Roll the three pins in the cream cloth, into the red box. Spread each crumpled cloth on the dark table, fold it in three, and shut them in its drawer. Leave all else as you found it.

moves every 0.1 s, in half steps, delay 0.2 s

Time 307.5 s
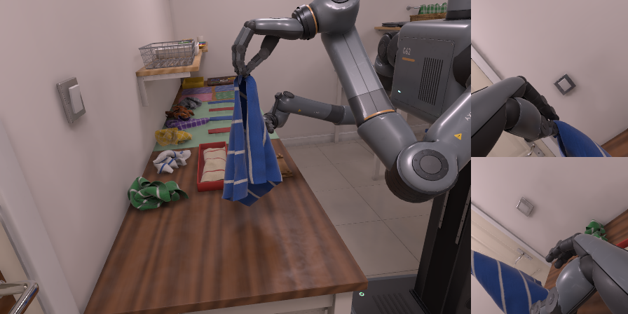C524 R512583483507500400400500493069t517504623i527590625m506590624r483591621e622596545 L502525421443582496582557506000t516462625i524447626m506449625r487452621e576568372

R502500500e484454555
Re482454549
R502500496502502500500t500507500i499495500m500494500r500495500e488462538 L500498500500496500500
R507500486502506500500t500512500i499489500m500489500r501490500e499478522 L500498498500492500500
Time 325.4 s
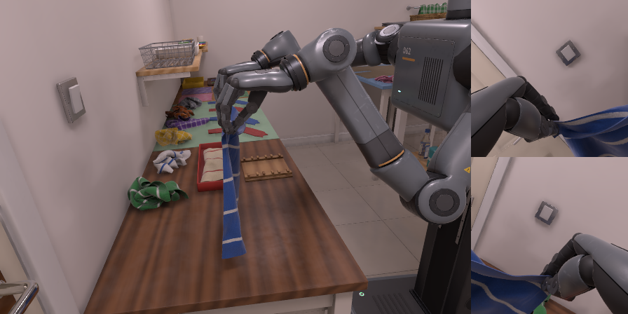C524 R490551454459589479410457492000t516540624i524551625m506549625r487548621e565545548 L494548395450586496586550507000t516462625i524447626m506448625r487452621e591589384

R500496498514510509500 L500506500
R500496498512508509500 L500506500
R502496498510506506500 L500506500
R502498500506504502500
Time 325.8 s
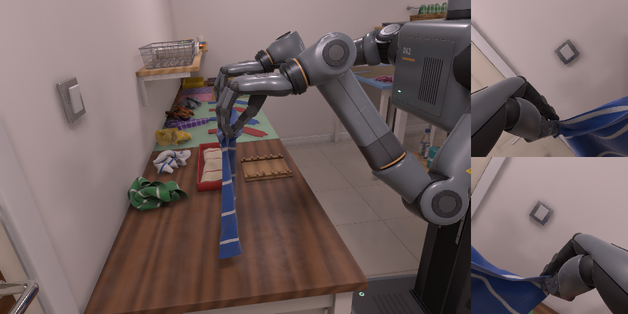C524 R489550454452587492413452493000t516540624i524551625m506549625r487548621e562544544 L494549394450586496586550506000t516462625i524447626m506448625r487452621e592590384

hold
hold
hold
hold
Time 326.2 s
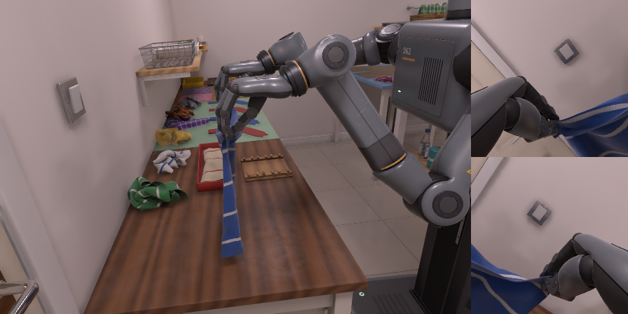C524 R489550454450587497413450494000t516540624i524551625m506549625r487548621e561543542 L494550394450586496586550506000t516462625i524447626m506448625r487452621e593590384

hold
hold
hold
hold
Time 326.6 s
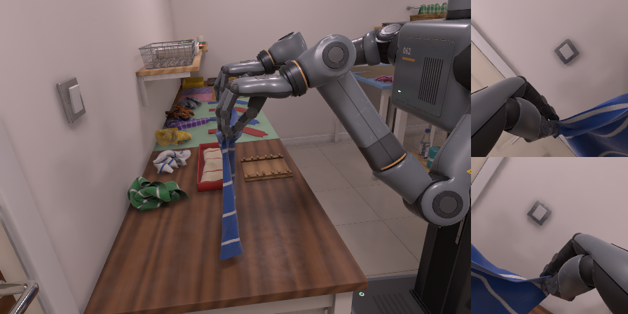C524 R489550454450587496413450494000t516540624i524551625m506549625r487548621e561543542 L494550394450586496586550506000t516462625i524447626m506448625r487452621e593590384

hold
R502490502500500502500 L502506502508502496500
R502482504 L504514506516504495500
R502478504 L504520508522506495500
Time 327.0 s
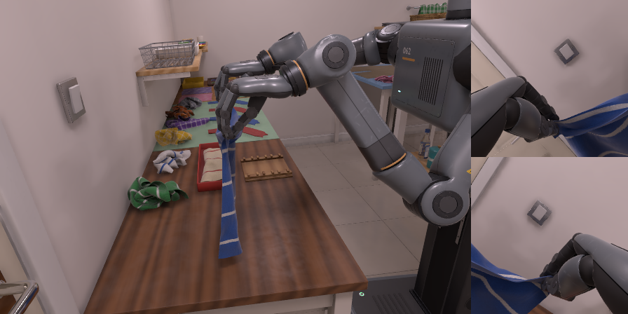C524 R489550454450587496413450494000t516540624i524551625m506549625r487548621e561543542 L494550395450587497586550506000t516462625i524447626m506448625r487452621e593590384

R504476504 L504520510524506495500
R504474506500500502500e498482504 L504522510526508493500e512508499
R504474506 L503524512526508493500e517506485
R504472502500500502500 L503524514528508493500e516508491
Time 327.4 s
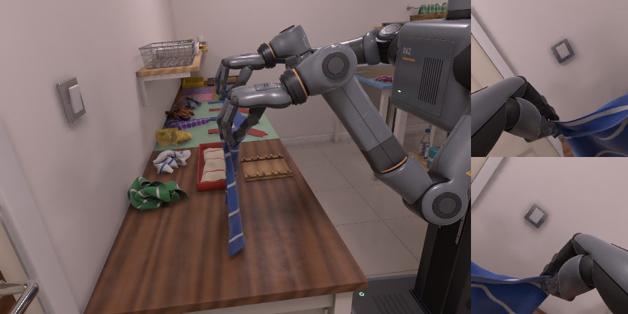C524 R490545455450586496414449494000t516540624i524551625m506549625r487548621e561542543 L494554397454588514589545511000t516462625i524447626m506448626r487452621e594592387

R504470502 L503524516530508493500e516508495
R504472502500500502500 L503526516530508491500e518508491
R504472502500500504500 L503526518532508491500e518508497
R504470498 L505526522532508491500e520510497
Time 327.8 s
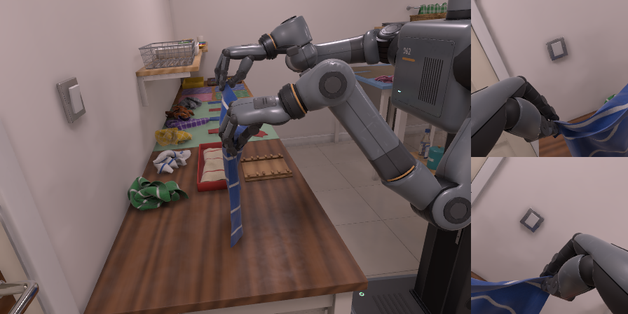C524 R491539456448586496415448494000t516540624i524551625m506549625r487548621e560538543 L495560401460585535592537514000t516462625i524447626m506448626r487452621e598594385

R504470496 L505528524532510491500e522510493
R504472494500500502500 L503526524534510494500e520510501
R506474494 L503526526534508492500e520510501
R506474494500500502500 L503526530532508491500e520506495
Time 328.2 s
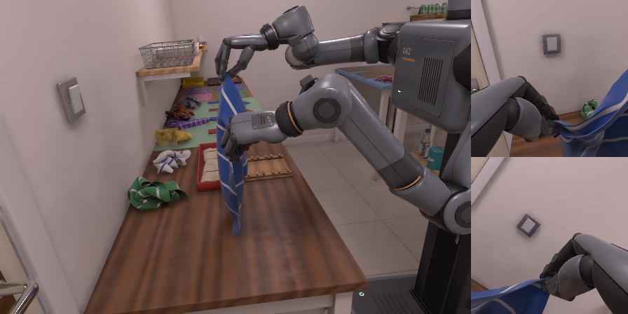C524 R492533455447585496416447494000t516540624i524551625m506549625r487548621e560536543 L496565407468575558595528516000t516462625i524447626m506448626r487452621e602595383

R504474494 L503524530532510491500e518506501
R504478492500500502500 L503522530532510491500e516506503
R504480490500500504500 L501522530532508491500e516506497
R506480490 L501520532532508493500e516506501
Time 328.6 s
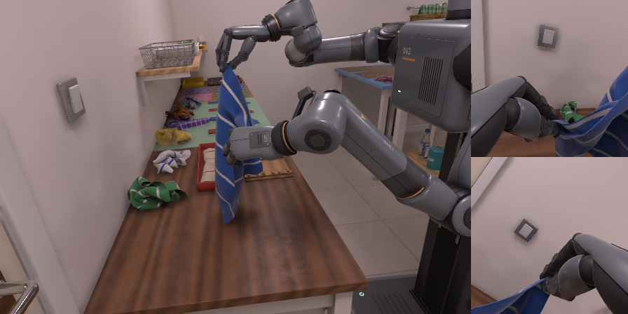C524 R493527454446584496416446494000t516540624i524551625m506549625r487548621e559533541 L497570414477560577597517515000t516462625i524447626m506448626r487452621e606597383

R506482490500500502500 L503520532530508493500e514506501
R507484488 L503518532528508493500e512504497
R505484488500500502500 L503516530528508493500e510504502
R505486488 L503514528526506493500e507504512
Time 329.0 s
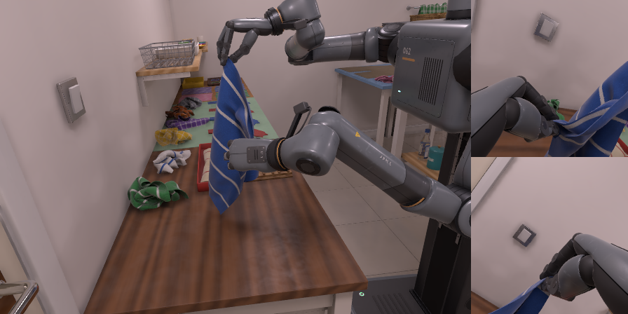C524 R494524452444583496417444494000t516540624i524551625m506549625r487548621e558532539 L498573420484544589599510513000t516462625i524447626m506448626r487452621e609598383

R505488488500500502500 L501512528524506493500e506504506
R504490490 L501510528522506495500e504500494
R504492492 L501510524518506495500e504500496
R502496494 L501506514512504497500
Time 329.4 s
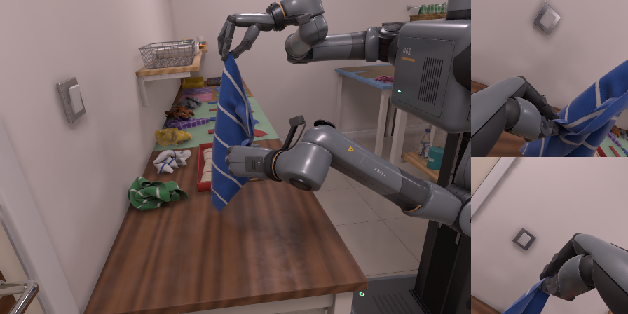C524 R495520449443582496418443494000t516540624i524551625m506549625r487548621e557530537 L498576428491524597600502509000t516462625i524447626m506448626r487452621e611599384

hold
hold
R500498500500500502500
hold
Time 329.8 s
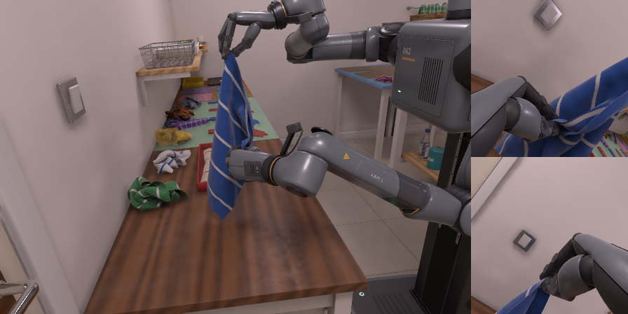C524 R495520448443582496418443494000t516540624i524551625m506549625r487548621e556529536 L498577430494517598600500506000t516462625i524447626m506448626r487452621e612599384

hold
hold
hold
hold
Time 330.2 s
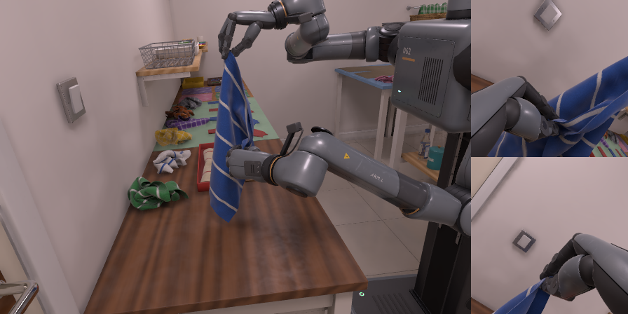C524 R495520448442582496419442494000t516540624i524551625m506549625r487548621e556529536 L498577430494517598600500506000t516462625i524447626m506448626r487452621e612599384

hold
hold
hold
hold
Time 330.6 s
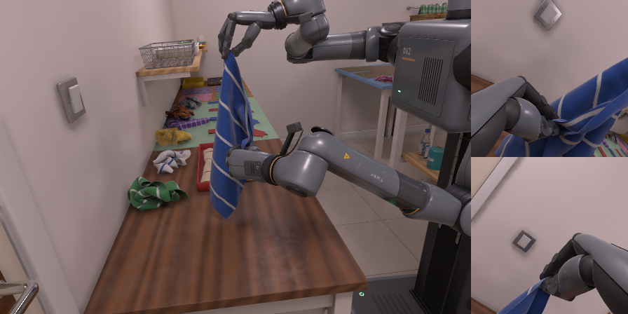C524 R495520448442582496419442494000t516540624i524551625m506549625r487548621e556529536 L498577430494517598600500506000t516462625i524447626m506448626r487452621e612599384

hold
hold
L504500492502498500500t504471488i499517493m500507496r500498500
L509502484504498502500t502490496i500501499m500494499r499492500
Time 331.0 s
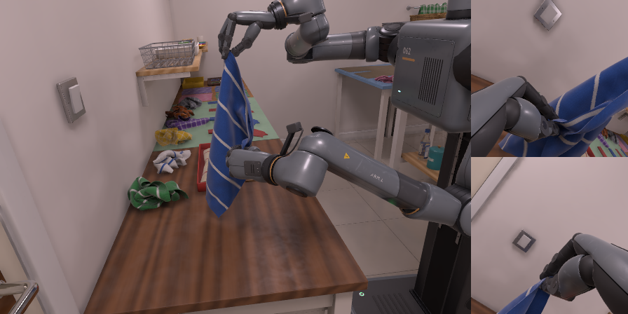C524 R495520448442582496419442494000t516540624i524551625m506549625r487548621e556529536 L498577430494517598600500507000t516462625i524447626m506448626r487452621e612599384

R502500500 L511504480506500502500t501515499i502481500m500482500r498476501
L511506478506500500500t502523500i503473500m500472501r498473501
L509506476506500500500t501527500i502476499m500478500r498482500
L509506474506500500500t500515499i501488499m500489499r499491499
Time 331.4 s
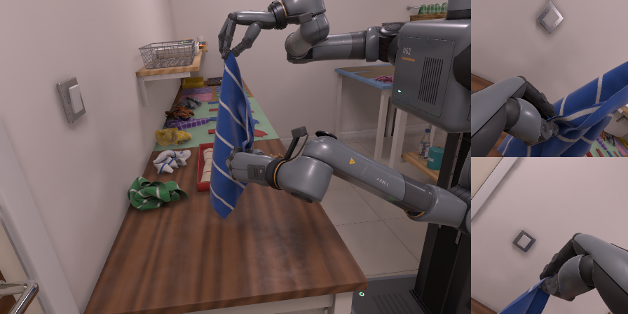C524 R495520448442582496419442494000t516540624i524551625m506549625r487548621e556529536 L500577427493514599600501507003t516462624i524443626m506441625r486442622e614600384

L511506472506500500500r499494499
L511506470506500500500t500501500
L509506470506500500500
L507506468506500500500
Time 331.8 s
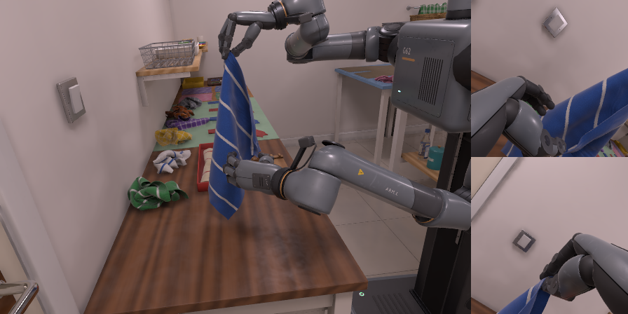C524 R495520448442582496419442494000t516540624i524551625m506549625r487548621e556530536 L502578421492509599600500508050t517487623i527420625m506420625r485421621e617600383

L507504470
L507504470504500500500
L507504472
L505504474502502500500
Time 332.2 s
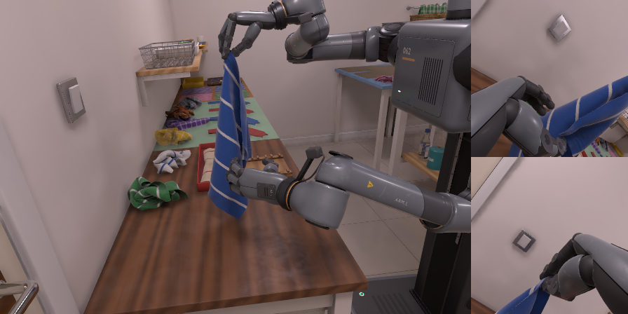C524 R495520448442582496419442494000t516540624i524551625m506549625r487548621e556530536 L504580414492506600600500508051t517487624i527420625m506420625r484420621e619600381

L503502478
L501502480502500500500
L501500488
hold
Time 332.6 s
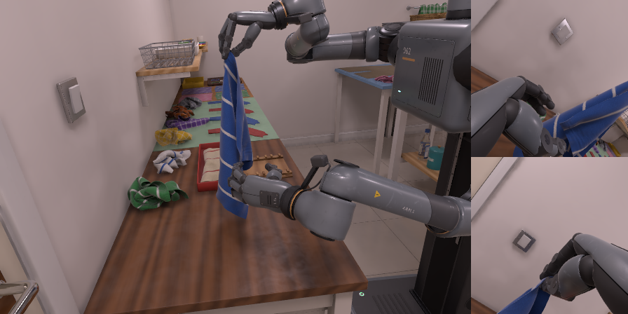C524 R495520448442582496419442494000t516540624i524551625m506549625r487548621e556530536 L505580409493504600600500507051t517487624i527420625m506420625r484420621e619600380

hold
hold
hold
hold
